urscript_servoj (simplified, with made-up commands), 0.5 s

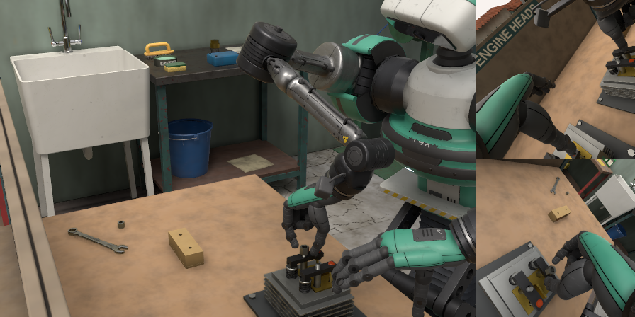R joints 121 8 -111 100 98 -105 164, 430 -28 916, 1 0 -100, 19 -98 0, 15, tips 15 26 124, 15 67 125, 6 45 66, -10 42 58, -22 41 53. L joints 28 35 3 119 73 -80 -25, 503 189 965, 24 -25 -94, -57 75 -35, 96, tips 15 12 123, 21 -106 124, 4 -106 125, -13 -107 122, -28 -104 102. Torso joints 207. Base. Camera 1060 577 1441, -58 -72 -38, -78 63 -2
right: servoj([2.1056, 0.1422, -1.9413, 1.7431, 1.7099, -1.8359, 2.8643])
right: rq_move(216)
right: set_thumb([0.015, 0.026, 0.124])
right: set_index([0.015, 0.067, 0.125])
right: set_middle([0.006, 0.045, 0.066])
right: set_ring([-0.010, 0.042, 0.058])
right: set_little([-0.022, 0.041, 0.053])
left: servoj([0.4893, 0.6180, 0.0492, 2.0823, 1.2668, -1.4018, -0.4369])
left: rq_move(0)
left: set_thumb([0.015, 0.012, 0.123])
left: set_index([0.021, -0.106, 0.124])
left: set_middle([0.004, -0.106, 0.125])
left: set_ring([-0.013, -0.107, 0.122])
left: set_little([-0.028, -0.104, 0.102])
set_torso([0.207])
set_base([0.000, 0.000, 0.0000])

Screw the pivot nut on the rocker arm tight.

right: servoj([2.1684, 0.2402, -1.9634, 1.9665, 1.4709, -1.6803, 2.5136])
right: rq_move(220)
right: set_thumb([0.015, 0.027, 0.125])
right: set_middle([0.007, 0.044, 0.072])
right: set_ring([-0.010, 0.040, 0.065])
right: set_little([-0.021, 0.040, 0.059])
left: servoj([0.4894, 0.6178, 0.0483, 2.0834, 1.2656, -1.4019, -0.4356])
set_base([0.000, 0.000, -0.0004])
